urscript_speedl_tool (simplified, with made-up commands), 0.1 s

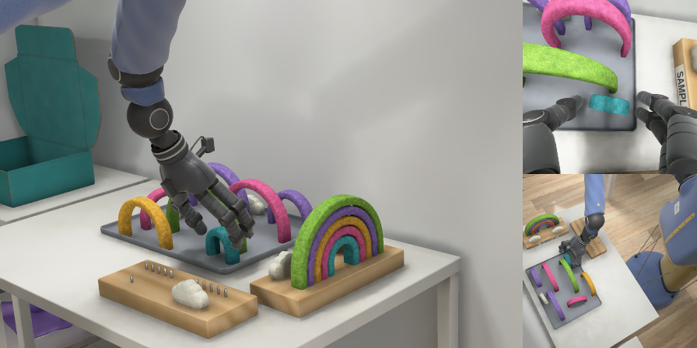R -107 530 1498, 37 89 27, 70 -7 -71, 90, tips 0 -57 176, 15 56 178, -15 55 178. Camera 1389, -2 27 96, 100 6 0

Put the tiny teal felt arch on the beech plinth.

speedl(in_tool([0.004, 0.003, 0.020, 0.00, 0.00, 0.00]), a=5)
rq_move(103)
set_thumb([0.000, 0.000, 0.000])
set_index([0.000, 0.000, 0.000])
set_middle([0.000, 0.000, 0.000])
